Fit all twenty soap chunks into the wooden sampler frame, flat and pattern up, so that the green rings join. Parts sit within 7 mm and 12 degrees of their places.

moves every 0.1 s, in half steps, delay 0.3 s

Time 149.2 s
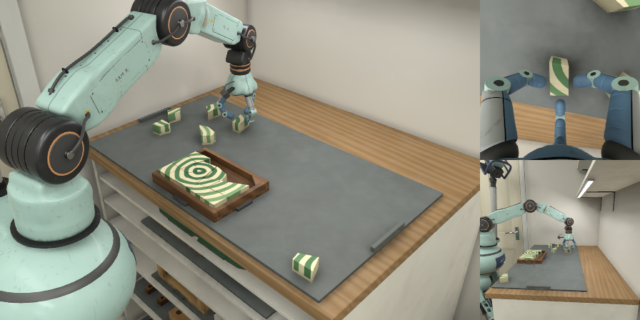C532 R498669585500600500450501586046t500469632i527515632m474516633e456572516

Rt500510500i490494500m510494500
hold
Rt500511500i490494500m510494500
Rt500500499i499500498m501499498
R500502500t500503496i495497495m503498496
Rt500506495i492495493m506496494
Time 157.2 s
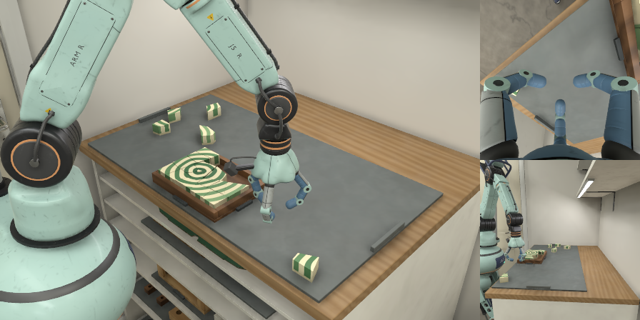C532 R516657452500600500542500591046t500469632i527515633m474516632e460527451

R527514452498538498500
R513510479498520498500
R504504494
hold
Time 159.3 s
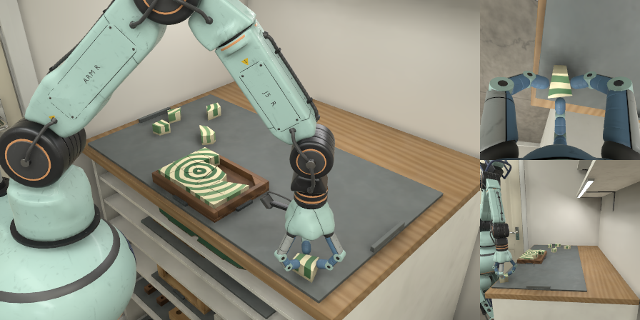C532 R528669428500600499589500546032t500476632i521512633m479512633e475538439

Rt500504499i496498498
Rt500504499i495497498m505497498
R500492500t500505498i494496497m506497497
R500482500
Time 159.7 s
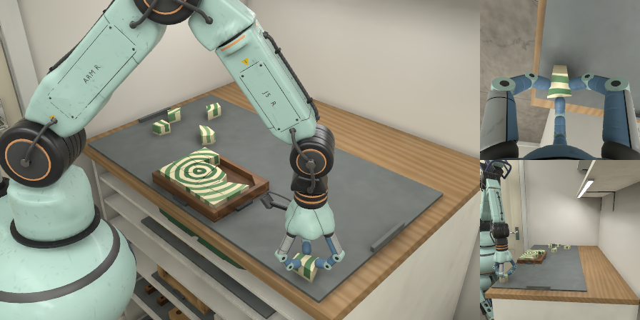C532 R528669428500600499589500546031t500476632i520512632m480511632e475538439

R500468500
R498454502
R491448515500508502500
R482452535500520502500
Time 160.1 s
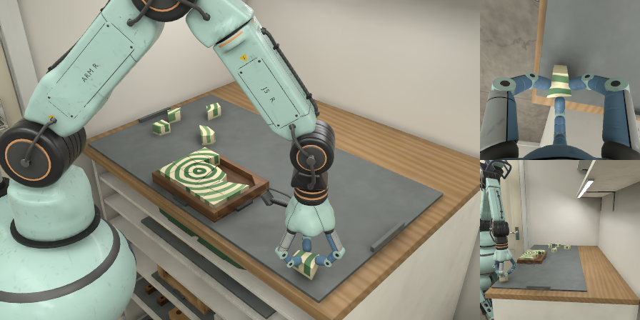C532 R528666428500600499589500546031t500476633i520512632m480511632e473537440

R468472566500536500500
R454490591502548500500t500505497i493495496m507497497
R445498605502556500500t500506497i492494495m508497496
R443500609502560500500t500507496m509496495
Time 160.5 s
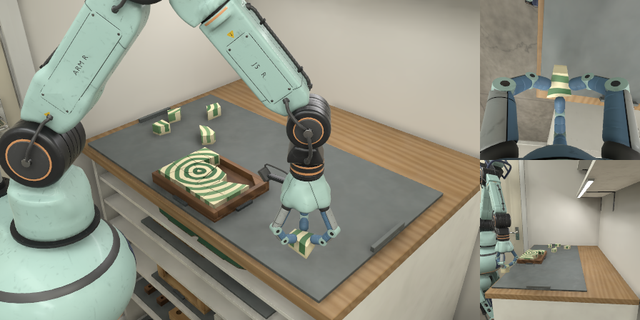C532 R526656434500600499593501537031t500476633i520512632m480511632e467531442

R441500613502562500500i491493494m510496495
R443500611502560500500
R441500613502562500500
R441502613502562500500
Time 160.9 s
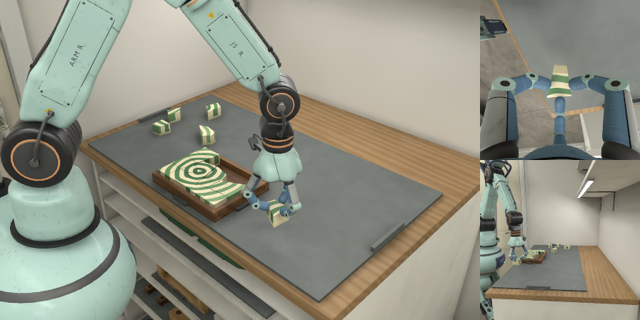C532 R514655457500600499600500495030t500476632i520512632m480511632e458527452

R443500611502562502500
R441500613502562502500
R441500615502562500500
R441500613502562500500
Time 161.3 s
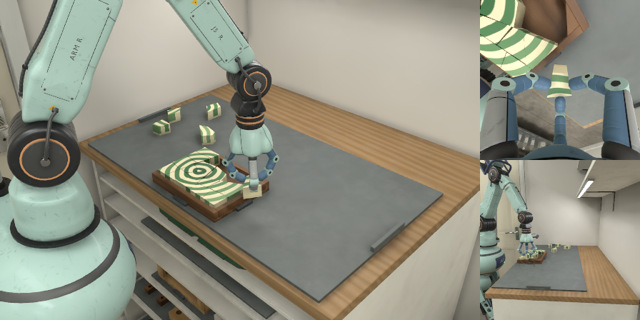C532 R501655481500600498587499451030t500476633i520512632m481511632e451524461

R443500609502560502500
R448502601502554502500
R461510576502542502500
R475516549502526500500
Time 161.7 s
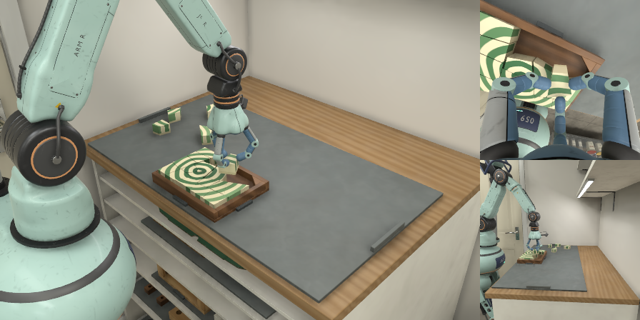C532 R489655505500600498555498417030t500476633i520512632m481511632e446525471

R489512523502512500500
hold
hold
R500500500502500500500
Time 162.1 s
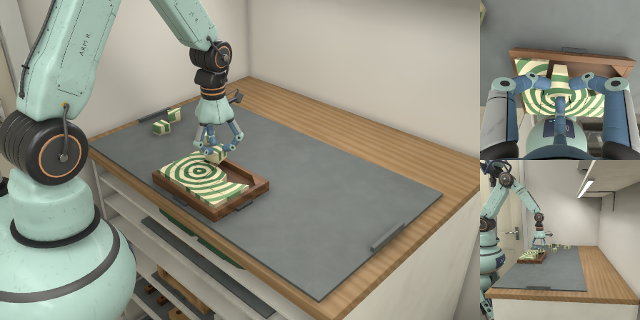C532 R481657519500600498531498405030t500476633i520512632m481511632e445527479

hold
hold
hold
R500504502500498502500
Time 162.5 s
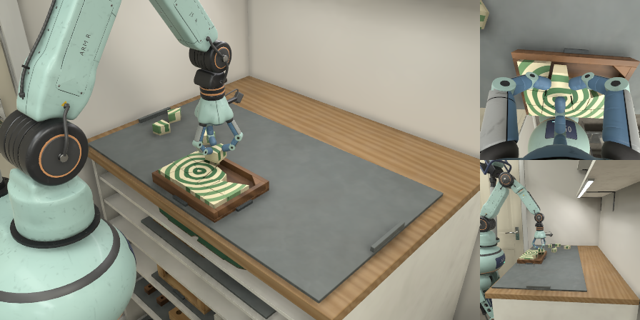C532 R481658519499600499530499405030t500476633i520512632m481511632e445527479

R498508502500496502500
R498510502
R498510500
R500508500
R500506500
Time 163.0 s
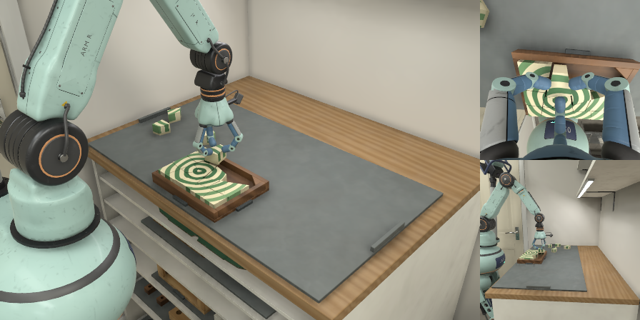C532 R481659520499600499532499405030t500476633i520512632m481511632e445528480

R496504500500502500500
R492504500500504500500
R494504502
R498504502
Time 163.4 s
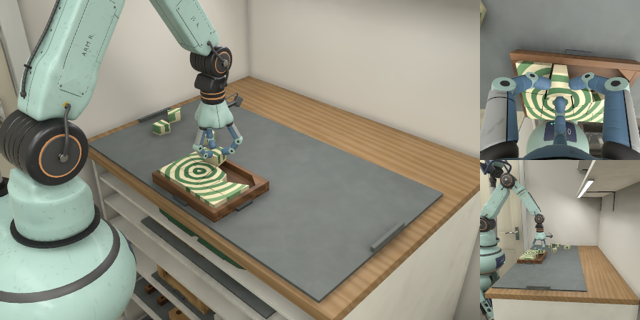C532 R481660520498600499532499405030t500476633i520512632m481511632e446529481

R500506500
R500508500
R500508500
R500510500
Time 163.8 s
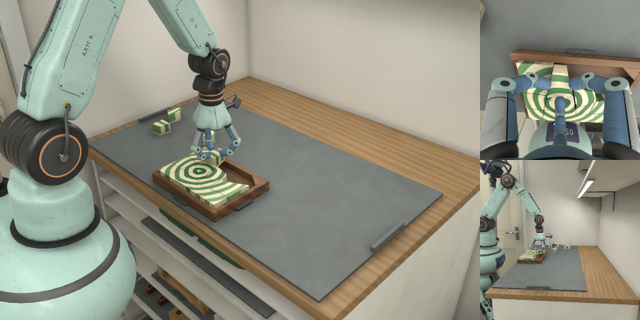C532 R480661520499600499530499405030t500476633i520512632m481511632e446529481

R500510500
R500510500
R502508500
R502508500
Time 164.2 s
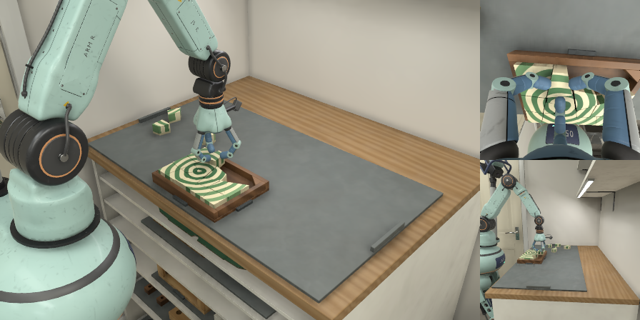C532 R480663520498600499530499405030t500476633i520512632m481511632e447530482

hold
hold
hold
Rt500504498i495496498m505498498
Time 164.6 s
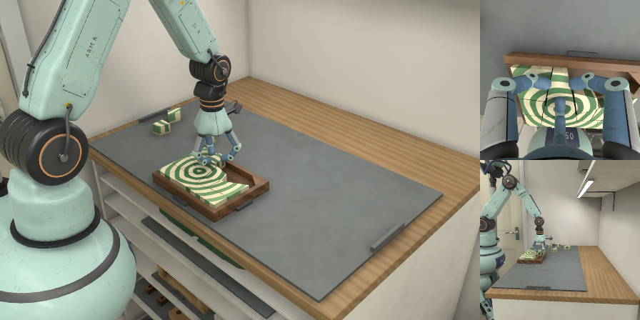C532 R480665520498600499531499405030t500476633i520512632m481511632e448531483

R500498500t500499500i499500500m501500500
R500492500t500498500i502501500m498501500
R500486500t500495500i504502500m496502500
R500474500t500493500i507504500m493504500
R500464504500498500500
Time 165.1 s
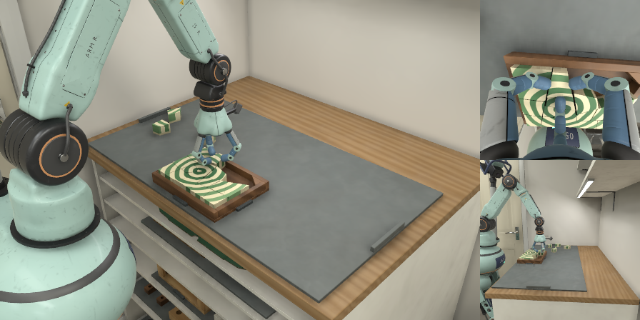C532 R480665520498600499531499405031t500476633i520512633m481512632e448531483

R497468518500490500500t500497500m496502500
R496480536500476500500
R496492568500456502500
R494498598502438500500
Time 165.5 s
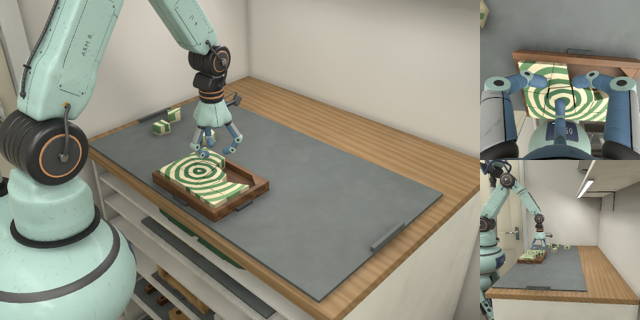C532 R480659520499600499532499405044t500469633i526515633m475515632e445528481

R493500614502428500500
R493500618502426500500
R491500620502424500500
R491500620502422498500
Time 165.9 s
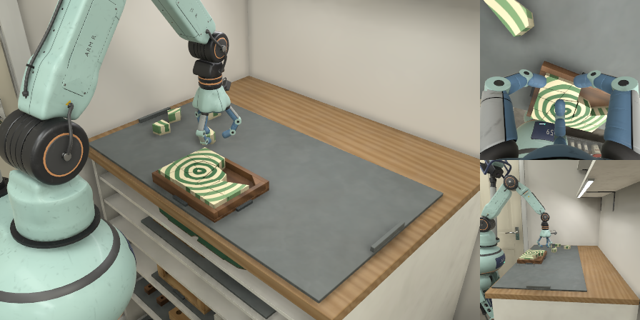C532 R479657537499600499564500423046t500469633i527516633m474515632e445531486

R493500620502422498500
R493500620502424500500
R491500618502426500500
R491500618502424500500
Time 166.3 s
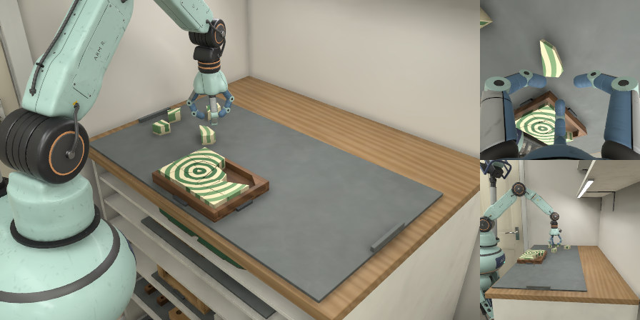C532 R477657563500600498596500472046t500469633i527516633m474515632e445541500

R493500616502426498500
R493502606502432498500
R495508578502450500500
R499514550502468500500
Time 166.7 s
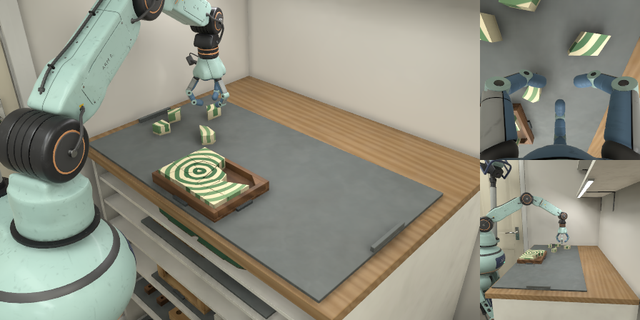C532 R476657589500600498596501529046t500469633i527516633m474515632e444558515

R501510524502484500500
R500504508
hold
hold
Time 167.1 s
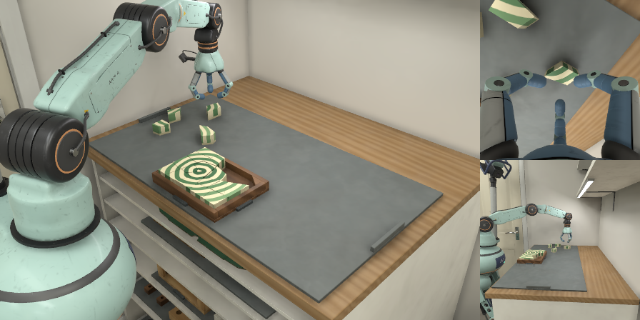C532 R475659605500600498581501559046t500469633i527516633m474515632e444579525

R502512500t500498501i502501501m498501501
R502524500
R502536500
R502538500t500499501
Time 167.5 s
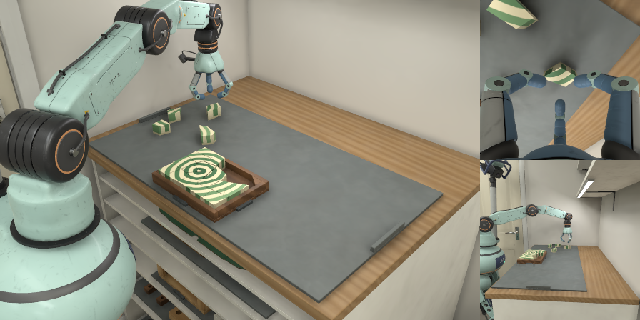C532 R475659605500600499580501560046t500469633i527516633m474515632e444581526

R502532500502500498500
R500522500
R500510500
hold
